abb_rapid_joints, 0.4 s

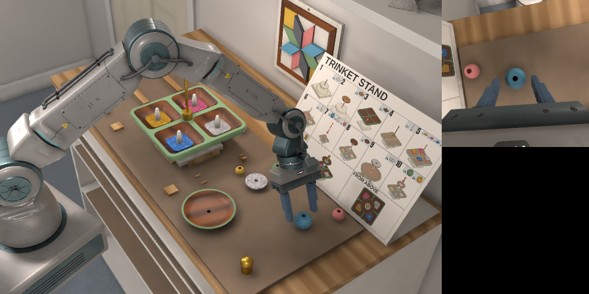R joints 27 50 -13 84 -22 43 -88, 509 -429 50, -16 -39 -91, -93 37 0, 57. Torso joints 564. Base. Camera -283 -844 995, 58 49 -65, 64 -77 0
MoveAbsJ [27.1,49.8,-12.7,84.2,-21.6,42.9,-87.7], vmax, fine, tool0;
g_MoveTo 57.5;
Set_torso [564.4];
Set_base [0.0,0.0,0.0];

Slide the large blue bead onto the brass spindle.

MoveAbsJ [27.8,51.5,-12.7,83.9,-21.8,41.4,-87.6], vmax, fine, tool0;
Set_base [0.1,0.0,0.0];
